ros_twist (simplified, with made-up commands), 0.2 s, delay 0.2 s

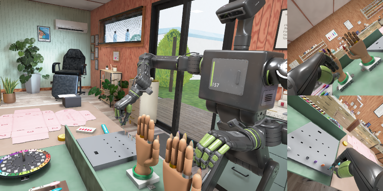R 433 -296 892, 1 0 -100, 99 -14 1, 0, tips 15 41 124, 17 53 126, 6 44 69, -10 40 61, -21 39 55. L 451 176 940, 63 -19 -75, -72 21 -66, 8, tips 15 -36 124, 21 -58 125, 4 -58 125, -12 -58 122, -28 -60 109. Camera 858 461 1218, -57 -80 -21, -82 57 6

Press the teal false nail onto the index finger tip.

right_twist: {linear: {x: 0.040, y: 0.166, z: 0.127}, angular: {x: -0.01, y: -0.11, z: 0.00}}
right_gripper: {position: 0.000}
right_thumb: {thumb_x: 0.005, thumb_y: 0.004, thumb_z: -0.003}
right_index: {index_x: 0.000, index_y: 0.000, index_z: 0.000}
right_middle: {middle_x: 0.000, middle_y: 0.000, middle_z: -0.010}
right_ring: {ring_x: 0.000, ring_y: 0.002, ring_z: -0.008}
right_little: {little_x: -0.002, little_y: -0.001, little_z: -0.005}
left_twist: {linear: {x: -0.002, y: -0.001, z: 0.001}, angular: {x: 0.00, y: 0.00, z: 0.00}}
left_gripper: {position: 0.008}
left_thumb: {thumb_x: 0.000, thumb_y: 0.000, thumb_z: 0.000}
left_index: {index_x: 0.000, index_y: 0.000, index_z: 0.000}
left_middle: {middle_x: 0.000, middle_y: 0.000, middle_z: 0.000}
left_ring: {ring_x: 0.000, ring_y: 0.000, ring_z: 0.000}
left_little: {little_x: 0.000, little_y: 0.000, little_z: 0.000}
